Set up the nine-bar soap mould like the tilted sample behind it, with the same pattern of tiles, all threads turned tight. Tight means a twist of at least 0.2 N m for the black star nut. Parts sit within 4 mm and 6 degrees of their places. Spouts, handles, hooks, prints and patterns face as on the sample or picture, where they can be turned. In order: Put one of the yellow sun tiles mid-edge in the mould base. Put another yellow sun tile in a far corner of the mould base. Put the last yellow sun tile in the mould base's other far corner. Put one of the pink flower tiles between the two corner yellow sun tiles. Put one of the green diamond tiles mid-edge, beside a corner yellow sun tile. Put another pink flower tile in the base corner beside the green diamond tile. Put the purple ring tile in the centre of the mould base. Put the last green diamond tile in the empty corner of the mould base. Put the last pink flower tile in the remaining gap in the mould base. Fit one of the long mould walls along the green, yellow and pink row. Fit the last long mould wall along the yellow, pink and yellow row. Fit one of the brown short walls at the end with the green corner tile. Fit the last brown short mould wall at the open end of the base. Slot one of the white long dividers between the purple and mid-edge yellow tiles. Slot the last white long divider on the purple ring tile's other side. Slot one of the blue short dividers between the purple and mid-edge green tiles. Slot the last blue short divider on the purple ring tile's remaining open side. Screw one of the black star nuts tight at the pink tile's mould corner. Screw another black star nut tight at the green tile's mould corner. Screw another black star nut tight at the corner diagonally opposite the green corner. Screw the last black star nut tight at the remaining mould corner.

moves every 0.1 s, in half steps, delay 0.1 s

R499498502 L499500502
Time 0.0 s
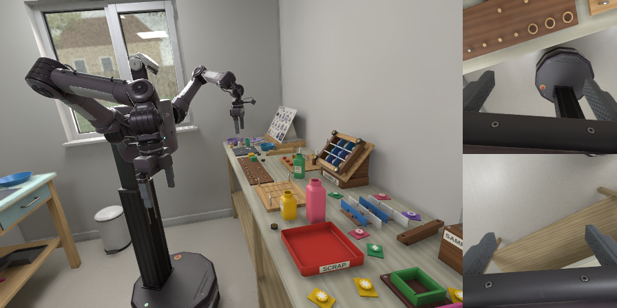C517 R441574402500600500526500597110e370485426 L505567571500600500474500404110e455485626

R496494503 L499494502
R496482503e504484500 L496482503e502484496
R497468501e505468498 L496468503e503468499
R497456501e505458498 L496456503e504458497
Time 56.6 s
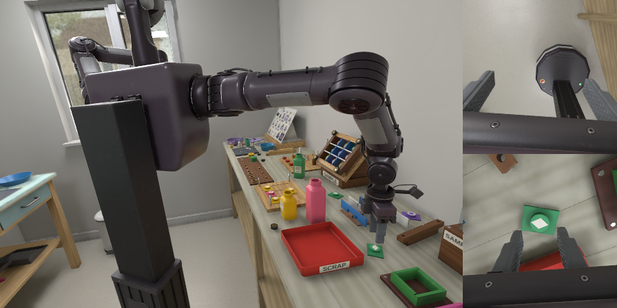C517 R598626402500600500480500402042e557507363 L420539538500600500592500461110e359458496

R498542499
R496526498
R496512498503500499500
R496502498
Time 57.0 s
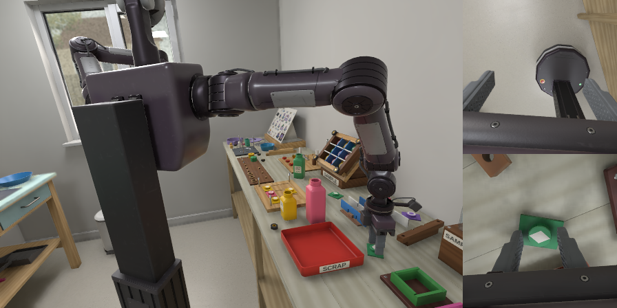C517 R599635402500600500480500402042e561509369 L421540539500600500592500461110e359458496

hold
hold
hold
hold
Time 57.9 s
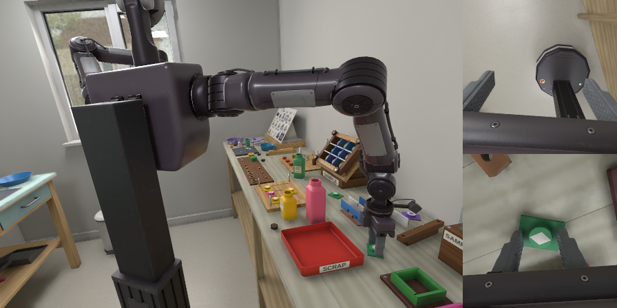C517 R599636402500600501480501402042e561509369 L420539538500600500592500461110e359458496

hold
hold
hold
hold
hold
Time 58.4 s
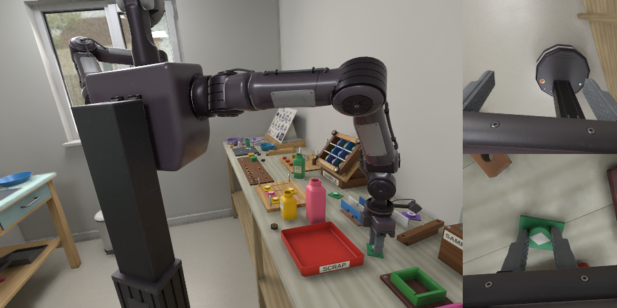C517 R599636402500600501480501402028e561509370 L420539538500600500592500461110e359458496

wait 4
R496498498
hold
hold
R496474498
R498448499
R498416499
R496394498
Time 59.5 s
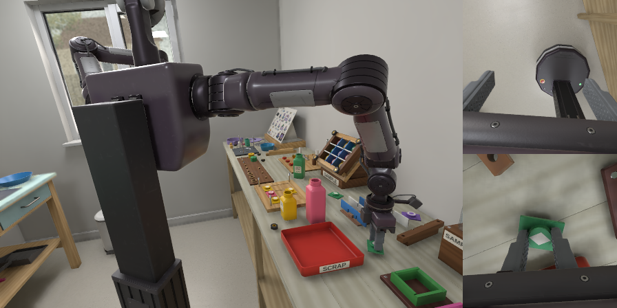C517 R599631402500600500480500402028e559508366 L421540539500600500592500461110e359458496

R496384498
R498390499
R498416499
R497446501
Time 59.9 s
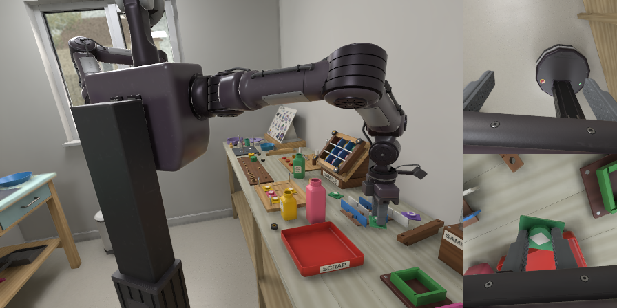C517 R599607402501600501480501402028e551503356 L420539538500600500592500461110e359458496

R499472502e497504496
R498490499
hold
hold
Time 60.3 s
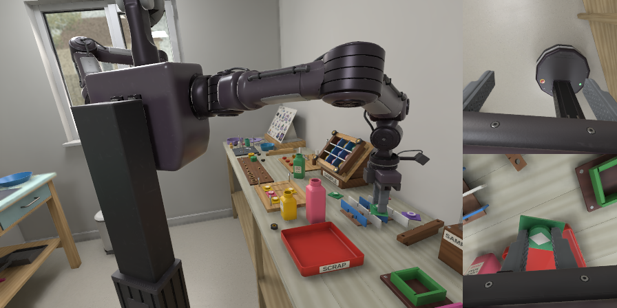C517 R599600402500600500480500402028e549503354 L421539538500600500592500461110e359458496

B500500501
B502499507
B506498520
B511497535
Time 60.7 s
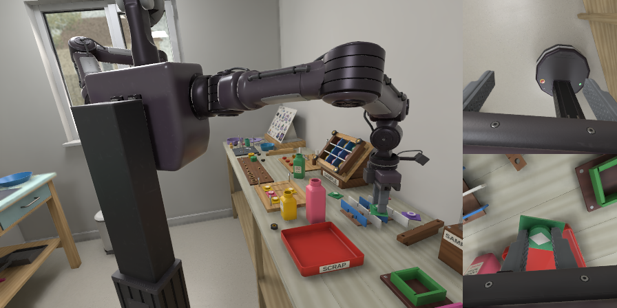C517 R599600403500600501481501402028e550503355 L420539538500600500592500462110e359458495

B515496548
B518495558
B520494565
B521494570
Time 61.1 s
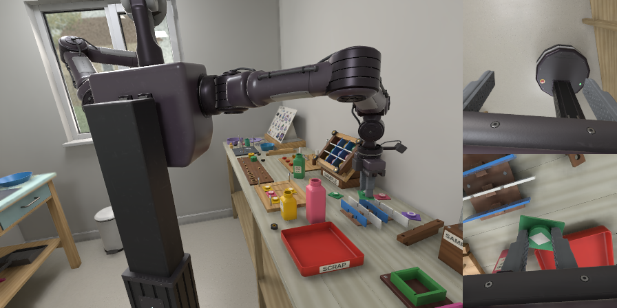C517 R602600430500600501495501400028e560503376 L406539540500600500597500475110e352458489

B521494572
B521494570
R497498496 B520495566
B518495559
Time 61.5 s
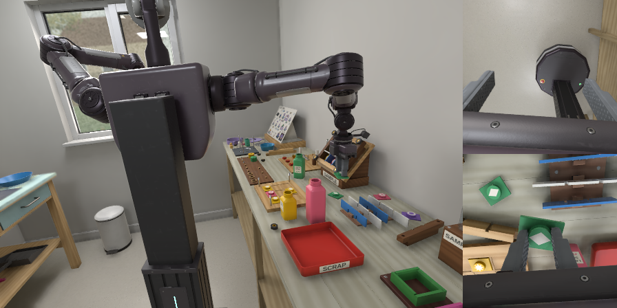C517 R600600473500600500516500401028e571503411 L385540538500600500600500496110e343458477

B515496549
B511497537
B507498524
hold
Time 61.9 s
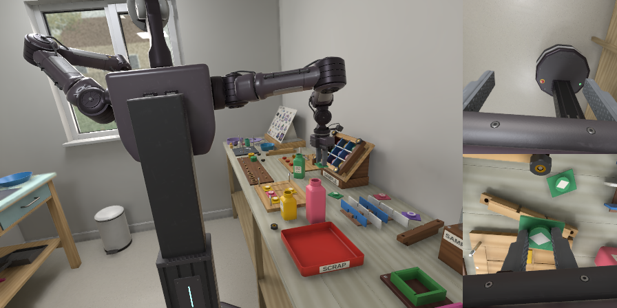C517 R593600504500600500531500405028e573503437 L370540535500600500599500512110e338458467

hold
hold
R498498499
hold
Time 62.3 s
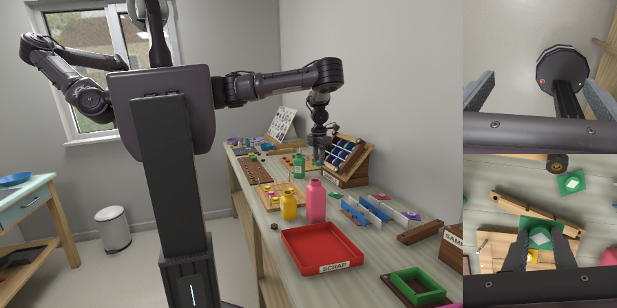C517 R592600506500600501533501406028e573503440 L369539533500600500599500513110e337458466

hold
hold
hold
hold
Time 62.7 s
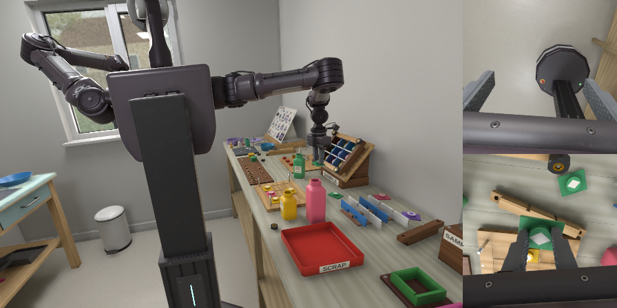C517 R592600507500600500533500406028e573503440 L369540534500600500599500513110e338458466

hold
R494518499
R482540504
R452550512
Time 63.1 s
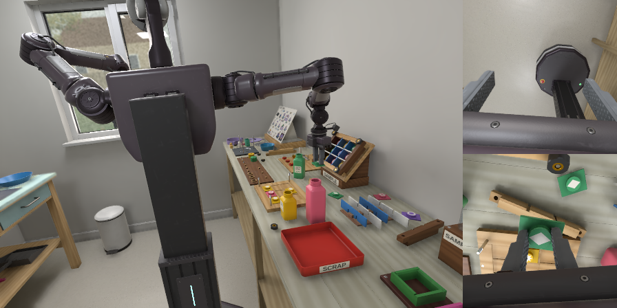C517 R591602507500600500533501406028e574503441 L369539534500600500599500513110e338458466

R421548519500498500500
R395532526500496500500
R383514529500496500500e506514537
R380510530500496500500e506518546
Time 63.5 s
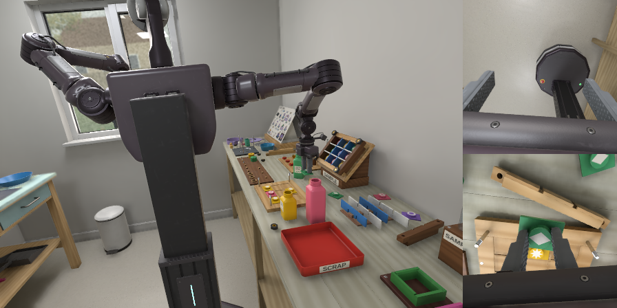C517 R576612511500600500534500406028e575504447 L369539534500600500599500513110e338458466

R384514531502496501500
R396530529502496501500
R418546522
R449548513500498500500
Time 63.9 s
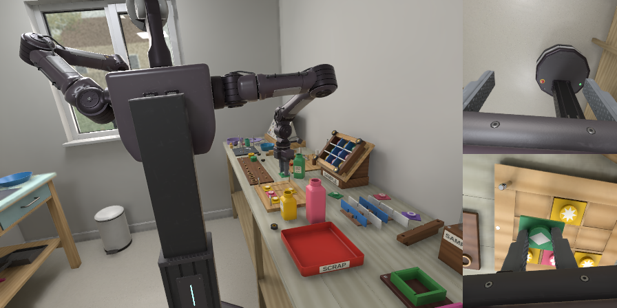C517 R551616518500600500537500407028e576508459 L369540534500600500599500513110e338458466

R479540503
R495520497
hold
R499498497
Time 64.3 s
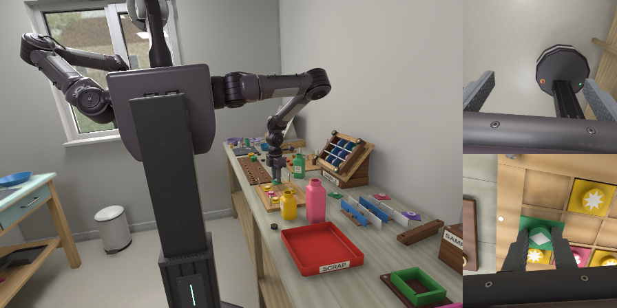C517 R544625520500600500538500407028e575510469 L369540534500600500599500513110e338458466

R498498499
hold
hold
hold
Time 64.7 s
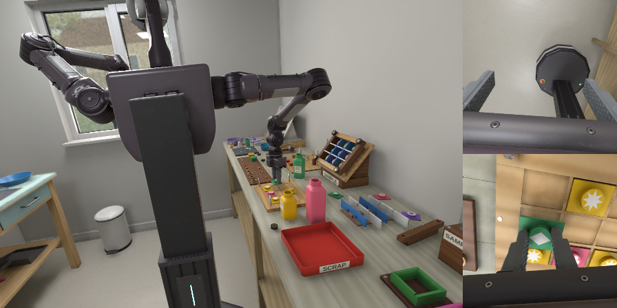C517 R544625520500600500538500407028e575510469 L369539534500600500599500513110e338458466

R500498500
hold
hold
hold
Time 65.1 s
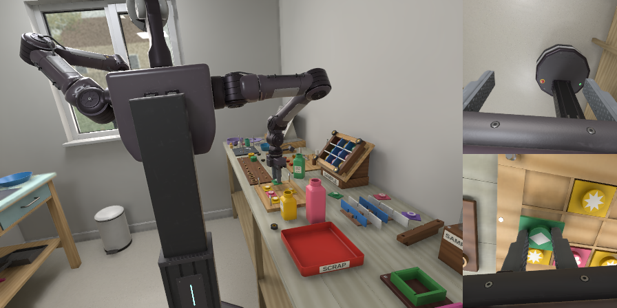C517 R545625520500600500538500407028e575510469 L369539534500600500599500513110e338458466

R498506499
R498514499500498500500
R499520497
R499522497
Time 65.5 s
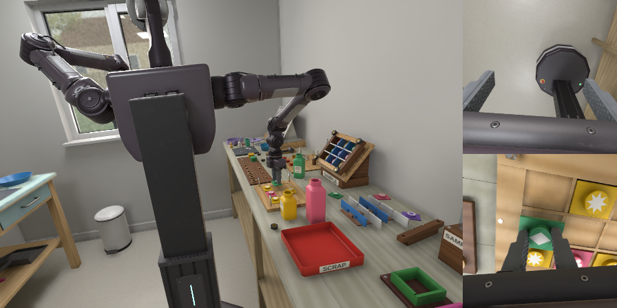C517 R545627521500600500539500408028e575510470 L369539534500600500599500513110e338458466

R499522497
R499520497
R499512497
hold
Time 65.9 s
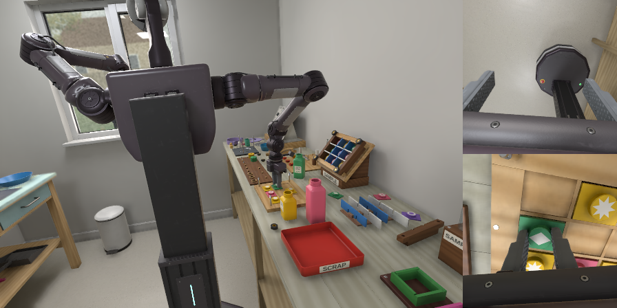C517 R545632520500600500539500408028e574511473 L369540534500600500599500513110e338458466

hold
R496498498500500500514
hold
R498498499
hold
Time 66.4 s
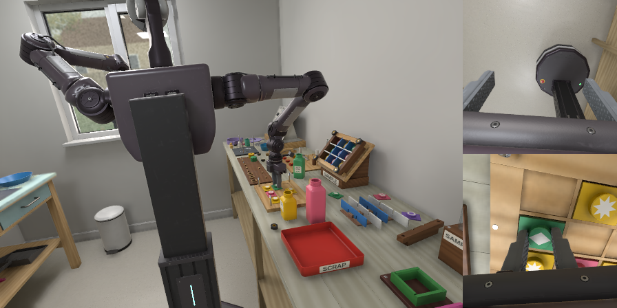C517 R544632520500600500539500408034e574512473 L369539534500600500599500513110e338458466

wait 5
R499498497
hold
R500498496
hold
hold
hold
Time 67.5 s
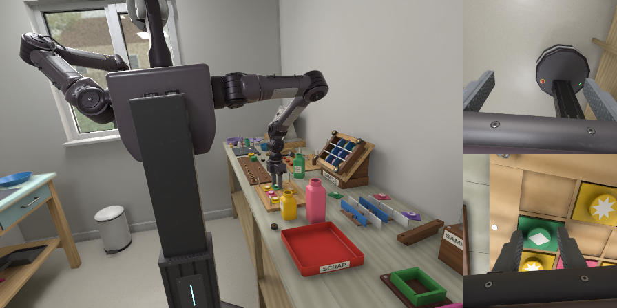C517 R545632520500600500539500408042e574511473 L369539534500600500599500513110e338458466

R498478499
R500458496
R518450478502500496500
R541452458503500495500
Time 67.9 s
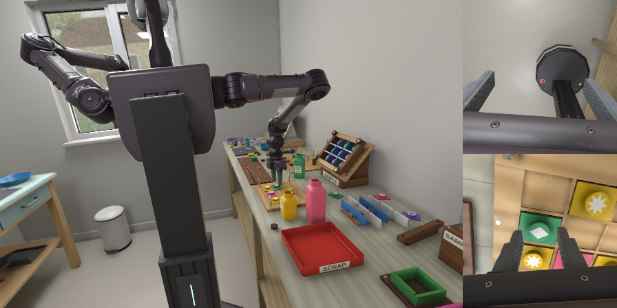C517 R545626520500600500539500408042e575510470 L369540534500600500599500513110e338458466

R566464439502500492500e506480411
R585478428504500488500e497480403
R596488425507500486500
R601494427508500484500
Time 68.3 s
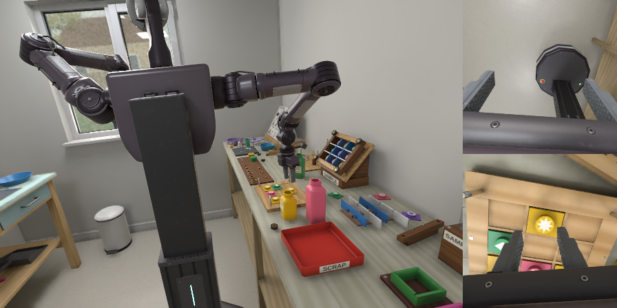C517 R561620506507600503539500408042e575505451 L369539534500600500599500513110e338458466

R605498434506500483500
R608498440507500481500e481476444
R612496446507500481500e482484451
R614496450507500481500e485486463
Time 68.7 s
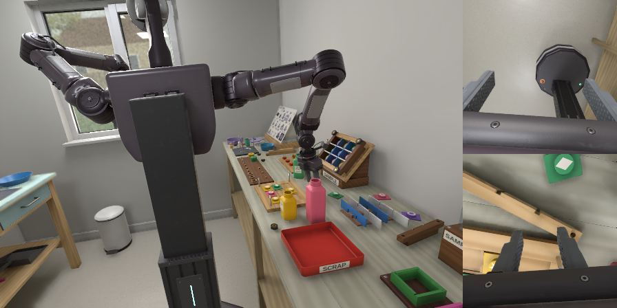C517 R585619493520598509539500408042e571499434 L369540534500600500599500513110e338458466

R615496457508500479500e489490477
R617496462508500479500e495498488
R621496469509500482500e499502497
R623496474509500482500e504508506
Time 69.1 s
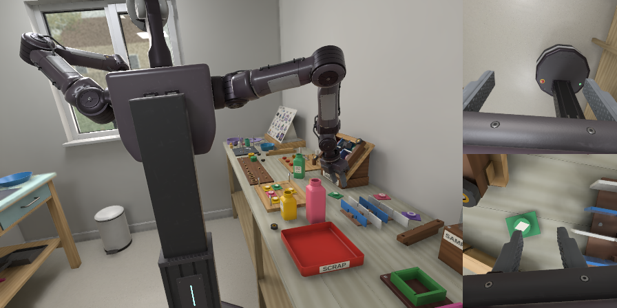C517 R611619484534593514539500408042e569497428 L369539534500600500599500513110e338458466

R622496480506500483500e508516515
R618498487506500483500e513524527
R611500493507500486500e515530532
R598502495505500489500
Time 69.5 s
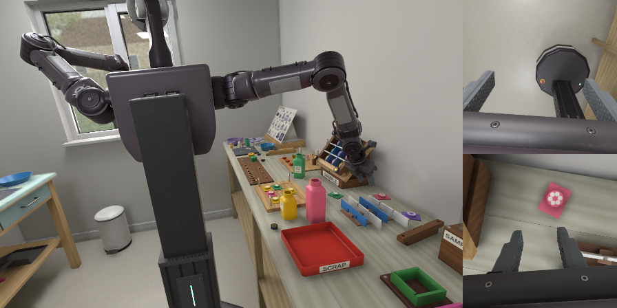C517 R638619480545587519539500408042e570500432 L369539534500600500599500513110e338458466

R572506500504500493500
R544508502
R518504500501502498500
hold
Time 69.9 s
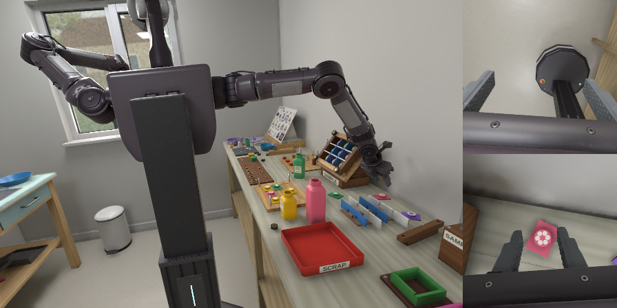C517 R653621481548585521539500408042e573506439 L369539534500600500599500513110e338458466

hold
R497498496
R499502497
R499516497
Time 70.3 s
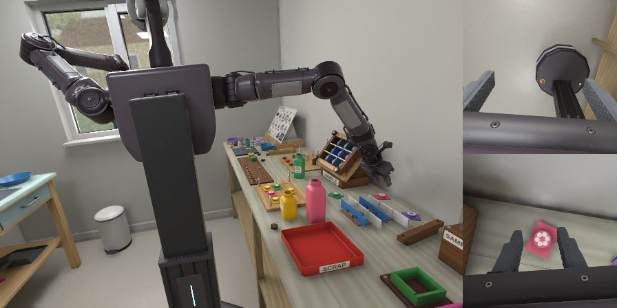C517 R653621480549585520538500408042e573506440 L369539534500600500599500513110e338458466

R500528496e502524510 Le503500504
R502526496501500498500e494546481
R499524497e485564459
R494526495e484566465
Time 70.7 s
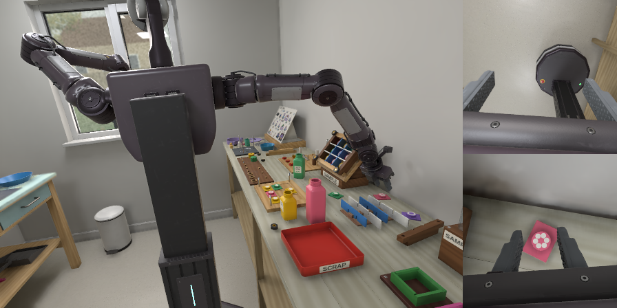C517 R653626480549585521538500408042e573512439 L369539534500600500599500513110e338458466

R496524496e484558479
R497524496e484552487
R498524499e484552492
R496522498e487544496
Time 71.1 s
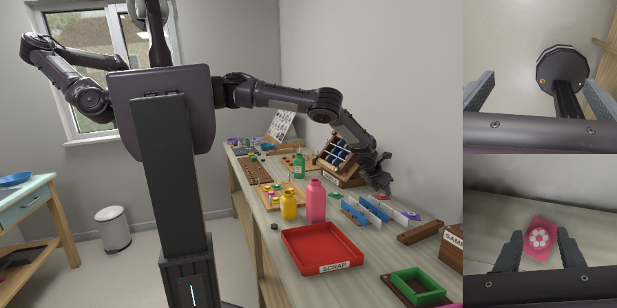C517 R653632480549585521538500408042e569525433 L369539534500600500599500513110e338458466

R496510498500500500500e494524499
hold
hold
hold
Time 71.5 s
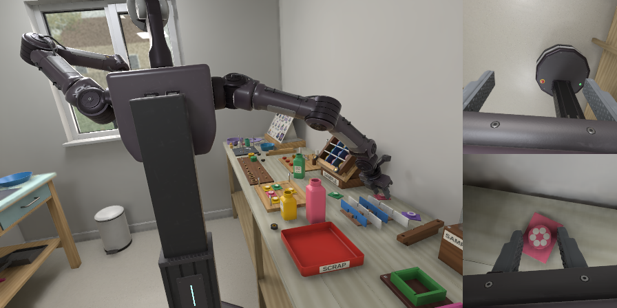C517 R653635480549585520538500408042e567531432 L369539534500600500599500513110e338458466

R498498499500500500482
hold
hold
hold
R499496497
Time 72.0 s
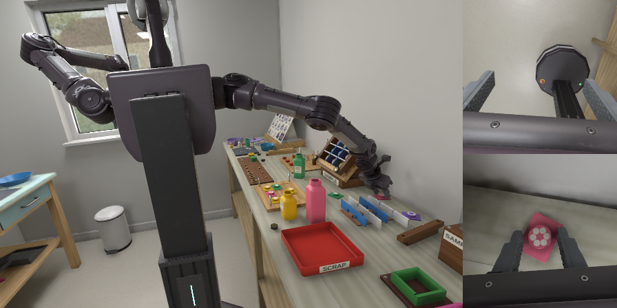C517 R653635480549585520538500408036e567531432 L369539534500600500599500513110e338458466

hold
hold
hold
R498476499e496496487
R495452497500498500500e494486472
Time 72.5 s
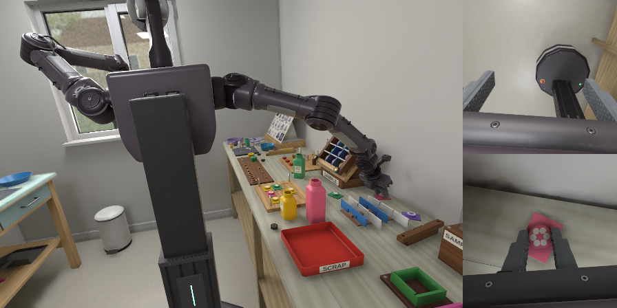C517 R653635480549585520538500408027e567530432 L369539534500600500599500513110e338458466

R475430487500494500500e487464446
R451416482500488500500e481438430
R422422477500476500500
R397442478502464501500e461418425
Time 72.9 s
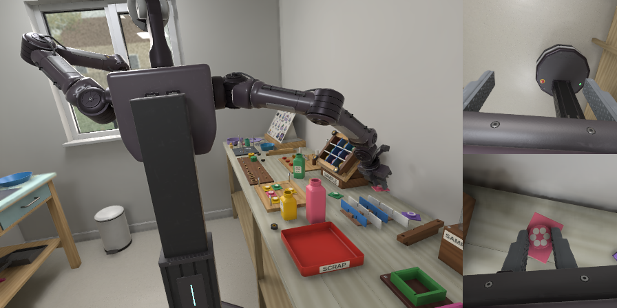C517 R648621478548585522543500410027e564522421 L369540534500600500599500513110e338458466

R382462481503454499500e467402445 Le503498504
R373480490500446500500e481390479
R367494503499438502500e499390515
R366500514501432503500e513402542
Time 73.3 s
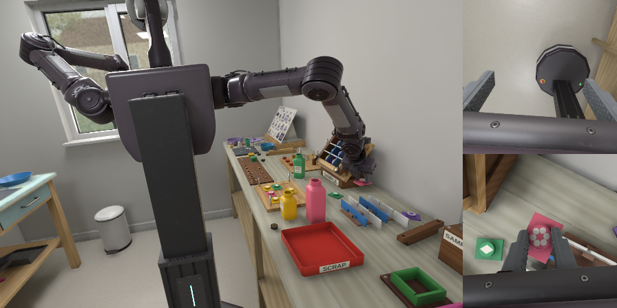C517 R623612474539585536569499428027e558501409 L369539534500600500599500513110e338458466

R369502526502426501500e524424563
R372500537502424501500
R377500550501424503500
R386500562501424503500
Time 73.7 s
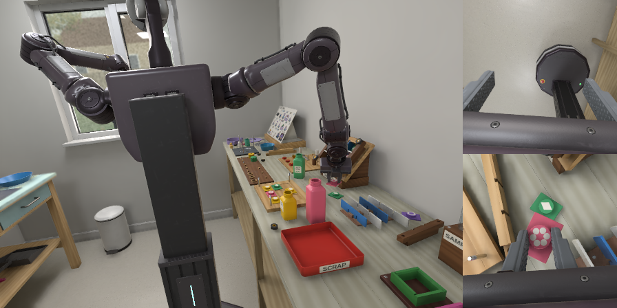C517 R595612480514585551597499474027e561485420 L369540534500600500599500513110e338458466

R395500575500428500500
R405500587500434500500e527508558
R415500594499440502500e528520556
R425500597501448503500e528526561
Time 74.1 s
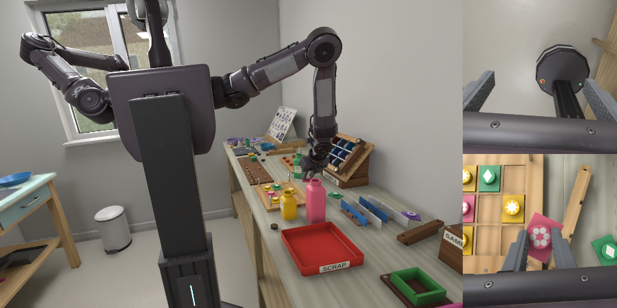C517 R572612497486585551596500528027e567483433 L369540534500600500599500513110e338458466

R439504595500458500500e526532560
R450510587500468500500
R470524561501480498500
R485540530501490498500
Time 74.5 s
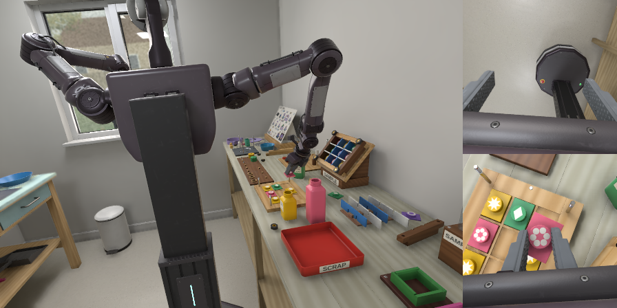C517 R558614518469585543581501558027e573490446 L369540534500600500599500513110e338458466

R495542511
R498536499
R500522496
hold
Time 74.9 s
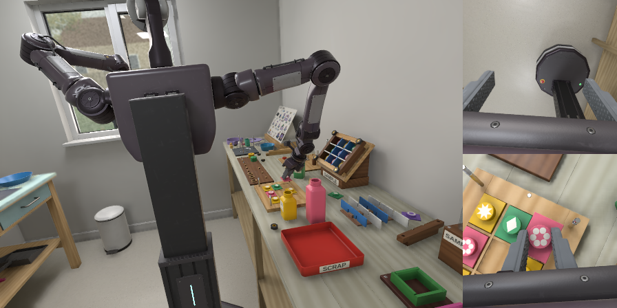C517 R556623522467585541579500562027e575497454 L369539534500600500599500513110e338458466

R499498497500500500500
hold
R499500497
R499506497
R497514496
